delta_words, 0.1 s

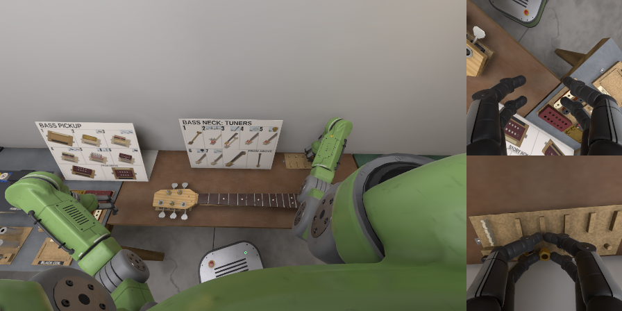R 421 757 475, 1 100 8, -100 0 7, 0, tips 18 -9 145, 18 7 143, -18 16 146, -18 -15 146. L -492 654 156, 0 100 0, -78 0 -63, 55, tips 19 36 147, 18 -36 147, -18 -36 147, -18 35 147. Base. Head -16 57. Camera 788, 0 84 54, 100 0 0

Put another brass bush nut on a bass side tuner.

R left 3 up 23 near 1 ccw 1t500500500i500499500m500491497r500509497 L right 0 close 1i500500500m500500500r500500500
